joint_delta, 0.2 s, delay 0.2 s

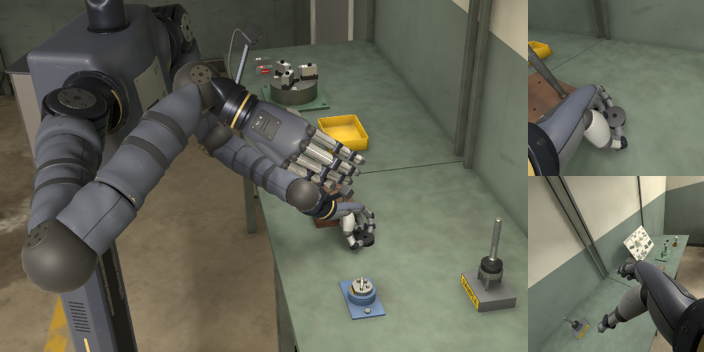R joints 73 70 -45 138 -130 87 -54, 509 -251 506, 63 50 -60, 64 -76 3, 96, tips 15 -12 123, 21 106 124, 4 106 125, -13 107 122, -28 104 102. L joints 9 17 -38 91 -27 -76 123, 530 188 2, 48 -18 -86, -35 -94 0, 24, tips 16 -20 107, 16 -73 107, 6 -44 66, -10 -40 59, -21 -39 54. Torso joints 863. Base. Camera 634 -1154 1023, -21 82 -53, 97 22 -5

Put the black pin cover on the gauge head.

R500501500500500499500500 L503506496536514489465485t500493498i501507498m500499497r500499498l500499498
